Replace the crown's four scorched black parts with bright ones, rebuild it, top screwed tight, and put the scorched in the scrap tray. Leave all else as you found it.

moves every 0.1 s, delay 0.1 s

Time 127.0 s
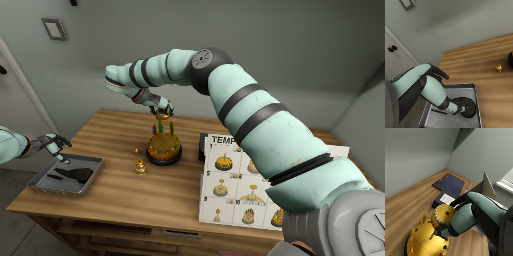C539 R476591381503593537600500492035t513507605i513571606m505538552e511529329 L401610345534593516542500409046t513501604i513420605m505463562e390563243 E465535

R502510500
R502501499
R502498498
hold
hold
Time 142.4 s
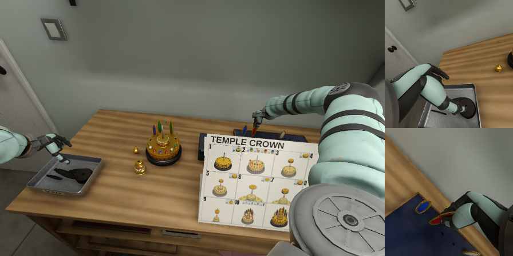C539 R587624412500600500509500600000t512531604i519542605m506544604e588540326 L400610345534593516542500409046t513501604i513420605m505463562e389563242 E465535

R500449497
R499441498
R499439498
R499438498
R498439498
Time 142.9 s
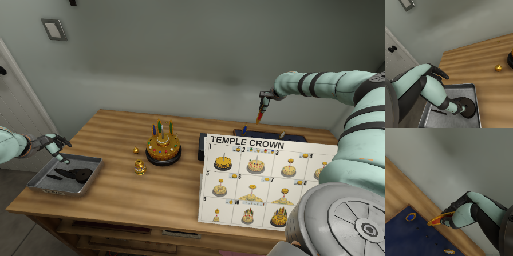C539 R587597412500600500509500600000t512531605i519542605m505543605e595531318 L400609345534593516542500409046t513501604i513420605m505463562e389563243 E465535

R491442497
R478446496
R464457494
R451474492501500500500e490490505
R443487491
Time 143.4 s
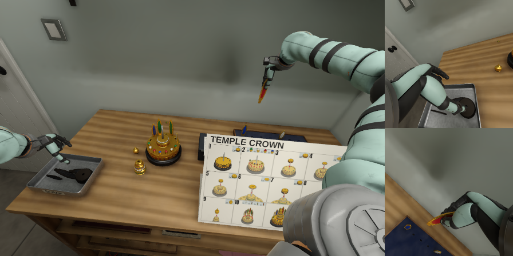C539 R578568411500600500509500600000t512531605i519542605m505543605e596527315 L400609345534593516542500409046t513501604i513420605m505463562e389563243 E465535

R441493490501499500500
R441497490501499500500
R441499490501500500500
R441499490501500500500
R441498490
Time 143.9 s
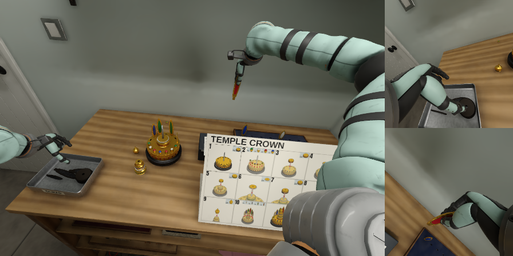C539 R546565407500600503509497600000t512531605i519542605m505543605e588522320 L400609345534593516542500409046t513501604i513420605m505463562e389563243 E465535

R441498490501500500500e466489515
R441498491e462489514
R441497491502499500500i500497499e459491514
R442498490e457493512
R442499490
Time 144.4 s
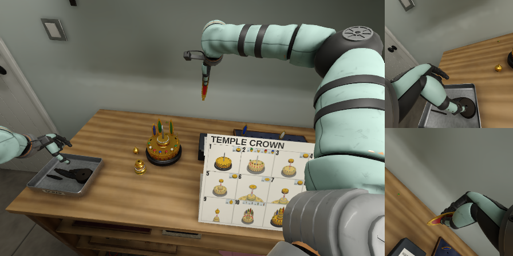C539 R510566402501600505508495600000t512531605i520542605m505543605e564516330 L401610345534593516542500409046t513501604i513420605m505463562e390563243 E465535

R442500490501500501500
R444506491502500501500
R449519491502500500500
R462534493
R479547496
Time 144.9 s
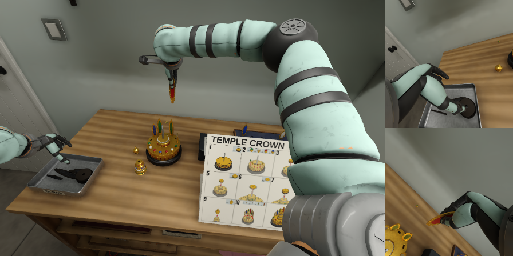C539 R482570398501600507508493599000t512531605i520542605m505544605e544517333 L401610345534593516542500409046t513501604i513420605m505463562e390563243 E465535

R493551498e487523507
R500547498e489520506
R502538498
R501529498
R501523499
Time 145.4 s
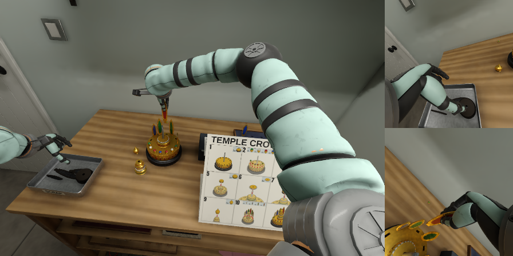C539 R476596397501600507508493599000t512531605i520542606m505544605e536528336 L401610345534593516542500409046t513501604i513420605m505463562e390563242 E465535

R501520499
R501514498
hold
R501499499
Rt503514495
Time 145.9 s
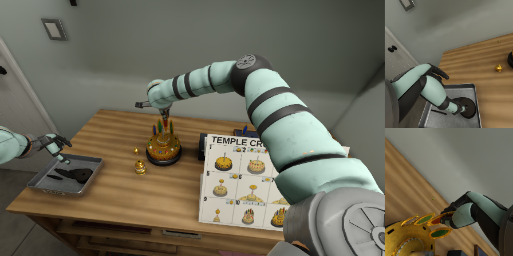C539 R477606397501600507508493599000t512531605i520542606m505544605e535533337 L401610345534593516542500409046t513501604i513420605m505463562e390563243 E465535

hold
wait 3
R501498499
hold
hold
R501501497498503500500
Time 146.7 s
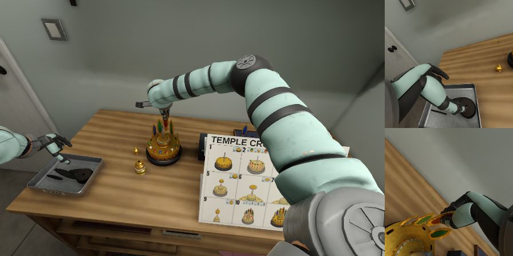C539 R477606398501600507508493599000t513531605i520542606m505544605e535533338 L401610345534593516542500409046t513501604i513420605m505463562e390563243 E465535

R501505496495505500500
R500506497496504500500
R500505498
R501506498
R501506499
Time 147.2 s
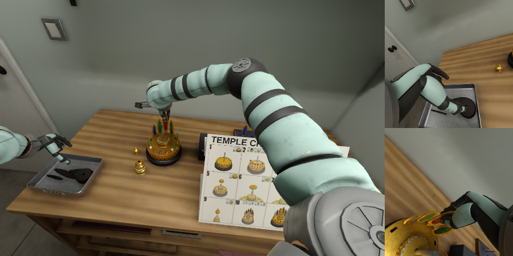C539 R477609397501600502514497599000t513531605i520542606m505544605e533535338 L401610345534593516542500409046t513501604i513420605m505463562e390563243 E465535

R501506499
R500506498
R500503498
R501500499
hold
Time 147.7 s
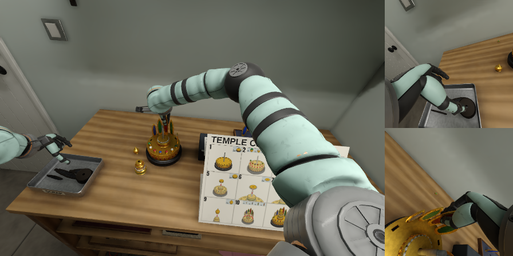C539 R477613397501600503514497599000t513531605i520542606m505544605e533537338 L401610345534593516542500409046t513501604i513420605m505463562e390563243 E465535

hold
Rt502511496i499497499m500496498
R500498499t501504499i500499500m500499499
R500497499t500499500i500501500m500501500
R500495498t500499500i500501500m500501500
R501485498t500498500i500502500m500502500
